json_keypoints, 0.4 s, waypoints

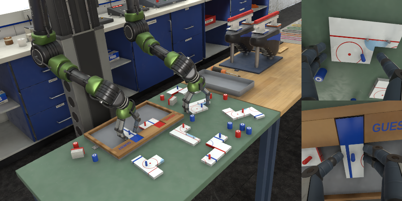R 334 -106 26, 0 0 -100, -1 -100 0, 38, tips 0 -26 145, 12 30 147, -12 30 146. L 419 252 22, 0 0 -100, 33 94 0, 103, tips 0 61 145, 12 -60 147, -12 -60 147. Base. Camera 1170 -701 693, -67 59 -46, 70 71 -10
{"right": {"points": [333.3, -105.7, 146.5, 334.2, -76.6, 26.5, 333.5, -134.7, 26.5], "thumb": [0.0, -25.7, 144.5], "index": [11.5, 29.7, 146.6], "middle": [-11.5, 29.6, 146.4]}, "left": {"points": [418.9, 252.3, 142.0, 439.7, 310.6, 22.1, 398.8, 194.2, 21.9], "thumb": [0.0, 60.9, 145.2], "index": [11.5, -59.5, 146.8], "middle": [-11.5, -59.6, 146.8]}, "base": [0.0, 0.0, 0.000]}

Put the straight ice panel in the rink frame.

{"right": {"points": [334.9, -106.1, 146.0, 335.9, -84.2, 26.0, 335.4, -127.9, 26.0], "thumb": [0.0, -6.0, 137.0], "index": [11.5, 12.1, 142.0], "middle": [-11.5, 11.6, 141.5]}, "left": {"points": [418.9, 252.8, 137.5, 439.9, 311.3, 17.6, 398.9, 194.4, 17.4], "thumb": [0.0, 61.2, 145.1], "index": [11.5, -59.9, 146.8], "middle": [-11.5, -60.0, 146.8]}, "base": [-0.1, 0.0, 0.000]}
